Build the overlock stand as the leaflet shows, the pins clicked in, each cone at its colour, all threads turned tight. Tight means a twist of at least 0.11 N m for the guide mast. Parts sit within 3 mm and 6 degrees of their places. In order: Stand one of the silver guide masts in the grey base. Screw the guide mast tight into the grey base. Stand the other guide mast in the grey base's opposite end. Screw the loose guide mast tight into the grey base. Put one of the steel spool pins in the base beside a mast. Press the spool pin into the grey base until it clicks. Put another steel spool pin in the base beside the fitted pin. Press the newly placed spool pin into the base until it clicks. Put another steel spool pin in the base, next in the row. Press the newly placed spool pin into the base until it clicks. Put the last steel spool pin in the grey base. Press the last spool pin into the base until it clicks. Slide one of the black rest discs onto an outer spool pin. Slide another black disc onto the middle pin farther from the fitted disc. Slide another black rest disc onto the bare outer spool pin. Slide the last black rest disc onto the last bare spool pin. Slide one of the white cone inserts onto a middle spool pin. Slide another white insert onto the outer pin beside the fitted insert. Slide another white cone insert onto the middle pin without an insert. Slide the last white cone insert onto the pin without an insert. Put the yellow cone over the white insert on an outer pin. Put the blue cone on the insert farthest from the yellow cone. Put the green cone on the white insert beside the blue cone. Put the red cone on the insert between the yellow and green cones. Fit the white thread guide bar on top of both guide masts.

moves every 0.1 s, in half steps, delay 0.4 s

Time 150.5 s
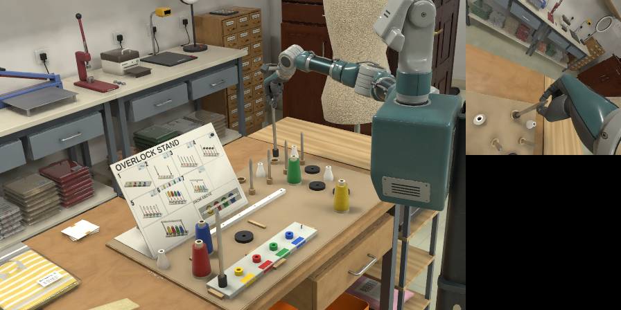C524 R528667754498600501450499586000t515537624i516559625m507544563r490541557l478541551e603629677

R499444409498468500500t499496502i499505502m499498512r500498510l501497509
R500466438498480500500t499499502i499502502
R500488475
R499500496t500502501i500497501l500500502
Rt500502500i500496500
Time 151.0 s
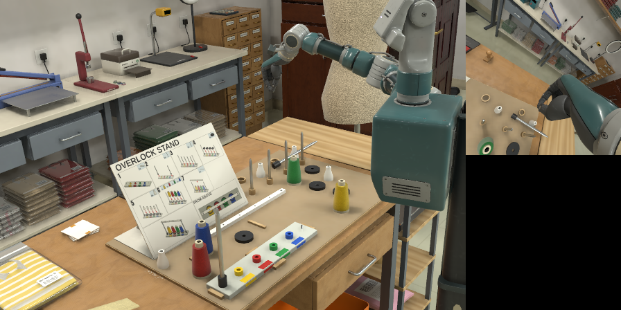C524 R527647736498600501431498572000t516543622i517553623m507545562r490542556l478542551e613623678

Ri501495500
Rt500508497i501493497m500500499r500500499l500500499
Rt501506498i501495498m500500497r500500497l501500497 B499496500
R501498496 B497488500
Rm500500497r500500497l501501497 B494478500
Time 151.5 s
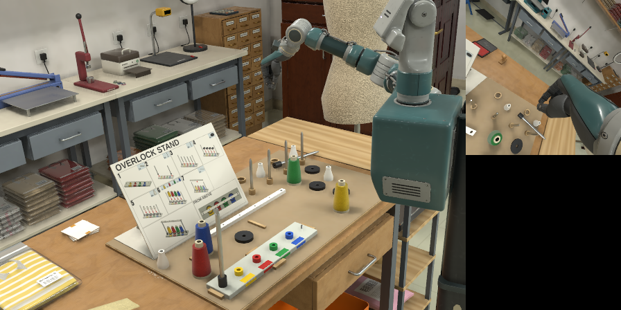C524 R527643729499600500425499566000t515542625i516555626m506543574r490540566l478539560e615623678

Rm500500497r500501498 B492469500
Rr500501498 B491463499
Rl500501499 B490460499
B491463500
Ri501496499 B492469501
